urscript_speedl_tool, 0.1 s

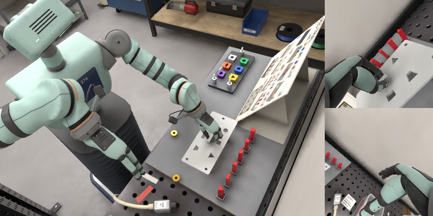R -175 499 253, 0 100 0, 76 0 -65, 81, tips 13 -10 103, 18 89 104, 3 89 105. L 36 765 451, 0 100 0, -82 0 57, 6, tips 13 -30 104, 17 -48 105, 3 -48 105. Base. Camera 866, -14 78 62, 98 18 0

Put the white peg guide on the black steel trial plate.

speedl(in_tool([0.000, 0.000, 0.000, 0.00, 0.00, 0.00]), a=5) # right
rq_move(0) # right
set_thumb([0.000, 0.000, 0.000]) # right
set_index([0.000, 0.000, 0.000]) # right
set_middle([0.000, 0.000, 0.000]) # right
speedl(in_tool([-0.216, 0.057, -0.018, 0.00, 0.00, 0.00]), a=5) # left
rq_move(255) # left
set_thumb([0.000, 0.000, 0.000]) # left
set_index([0.000, 0.000, 0.000]) # left
set_middle([0.000, 0.000, 0.000]) # left
set_base([0.000, 0.000, 0.00])
